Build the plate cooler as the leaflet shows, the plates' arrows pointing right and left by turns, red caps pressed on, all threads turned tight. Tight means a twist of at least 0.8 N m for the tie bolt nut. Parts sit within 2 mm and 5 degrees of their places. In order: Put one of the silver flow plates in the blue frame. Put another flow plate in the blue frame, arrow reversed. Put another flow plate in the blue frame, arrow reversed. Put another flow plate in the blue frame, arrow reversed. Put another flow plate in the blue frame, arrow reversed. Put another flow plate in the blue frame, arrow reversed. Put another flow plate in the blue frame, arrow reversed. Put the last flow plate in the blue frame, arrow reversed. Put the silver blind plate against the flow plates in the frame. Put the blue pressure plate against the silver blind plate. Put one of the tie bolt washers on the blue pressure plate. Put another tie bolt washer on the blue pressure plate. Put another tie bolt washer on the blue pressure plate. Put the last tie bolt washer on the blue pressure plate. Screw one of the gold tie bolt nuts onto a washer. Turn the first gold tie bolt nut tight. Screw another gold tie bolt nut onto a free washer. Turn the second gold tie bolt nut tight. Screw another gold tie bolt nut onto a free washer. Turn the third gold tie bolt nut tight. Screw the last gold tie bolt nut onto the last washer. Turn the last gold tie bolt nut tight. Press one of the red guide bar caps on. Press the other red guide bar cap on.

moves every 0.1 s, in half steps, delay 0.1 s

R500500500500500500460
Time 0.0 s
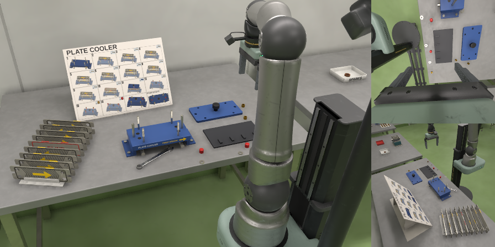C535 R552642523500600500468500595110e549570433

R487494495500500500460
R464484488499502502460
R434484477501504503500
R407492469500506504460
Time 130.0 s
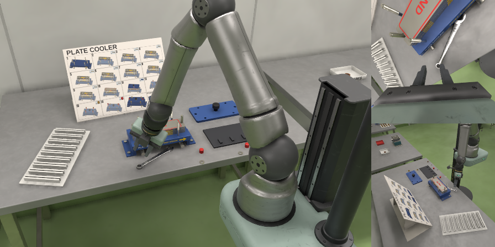C535 R460696490470593522588536468034e511560458

R491510490475524486500e432518444
R495514492477532476500e422532440
R495520490481538467500e412546434
R497522492491534469500e422550442
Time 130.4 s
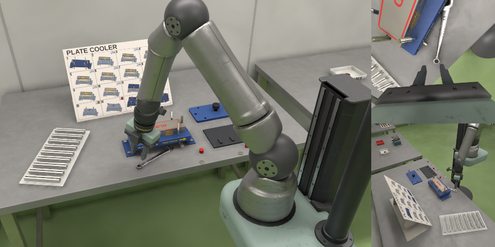C535 R458698488484598507582517446034e495564444

R499520497499526476500
R501512498501516487500
R498506499500506496500
R500502500
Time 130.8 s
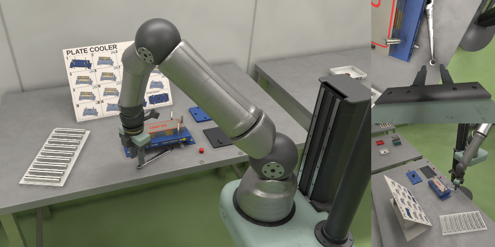C535 R457702487503600504571501430034e482572435

hold
hold
R502522501500498500500
R501544503
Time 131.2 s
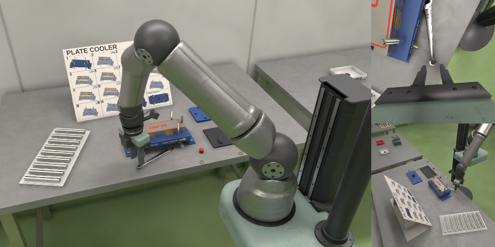C535 R457703487503600504571500430034e482573435

R499544502
R500528500
R501514498
hold
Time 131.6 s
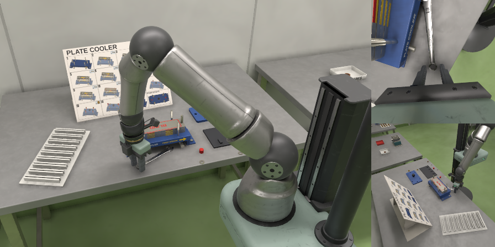C535 R457711487503600504572500430034e478578438

hold
hold
R500500500500500500466
hold
hold
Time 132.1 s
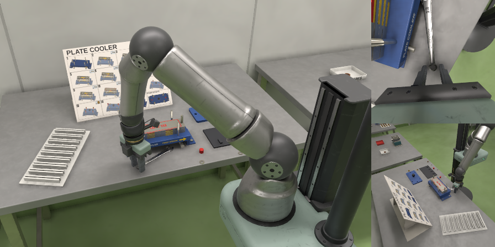C535 R457711487503600504572500430018e478578438

hold
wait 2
R499498485
R501494468
R502484460
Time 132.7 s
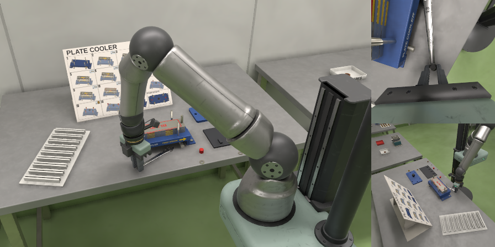C535 R457711486503600503572500430018e478578438

R501472464
R500452477500498500500
R504428489500494500500
R517404494500484500500
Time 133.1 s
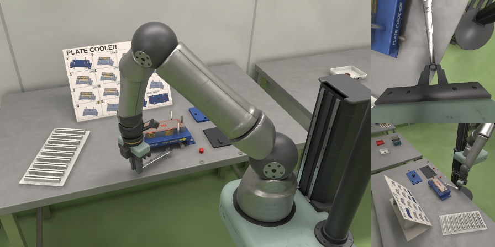C535 R457704478503600504572500431018e482572431

R534392489498470499500
R562402479498448499500
R584426470498426499500
R598474467498410499500
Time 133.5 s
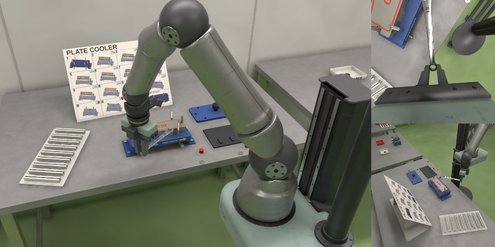C535 R465683475501600504587501450018e499556425

R603524467501406498500
R586568471501422498500
R565594476501442498500
R539602487500464500500
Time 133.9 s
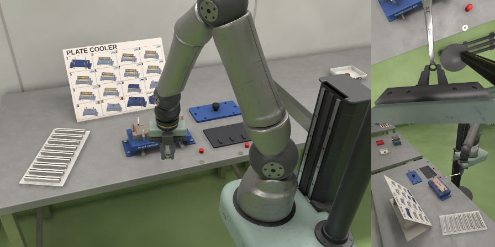C535 R486686468499600504599500514018e514549430

R520594493500480500500
R508574497
R501550498
R500524500
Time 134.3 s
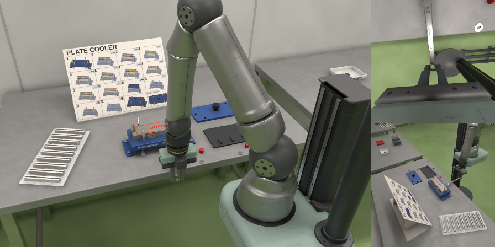C535 R492706466499600504595500532018e504559448

hold
hold
hold
hold
R496506509502498501500
